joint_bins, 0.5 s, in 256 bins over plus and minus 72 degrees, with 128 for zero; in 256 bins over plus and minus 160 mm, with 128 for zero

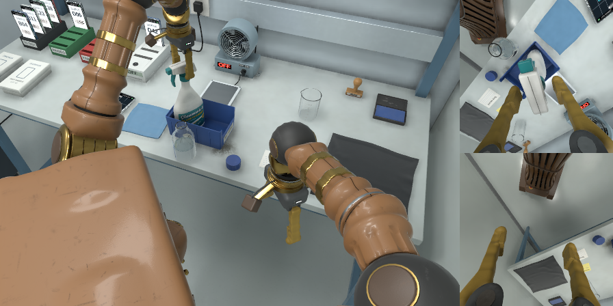R joints 126 7 70 103 123 71 -96, 364 31 264, 0 0 -100, 0 100 0, 100. L joints 148 22 -51 90 16 -54 -47, 341 603 252, 0 -1 -100, -27 96 0, 56. Torso joints 463. Camera 122 -289 892, 25 61 -75, 92 -39 0

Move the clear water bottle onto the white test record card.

128 128 126 130 124 119 139 255 131 126 126 126 127 123 129 143 128
